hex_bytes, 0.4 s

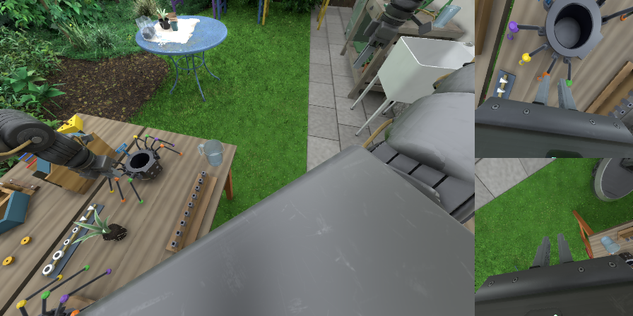R 428 292 586, -12 99 6, -45 0 -89, 16. L -474 548 274, 3 99 11, 100 -3 2, 18. Base. Camera 718, 0 84 54, 100 0 0

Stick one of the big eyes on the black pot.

800800800800800800DA547754F7C3737A02A6AA65800800800
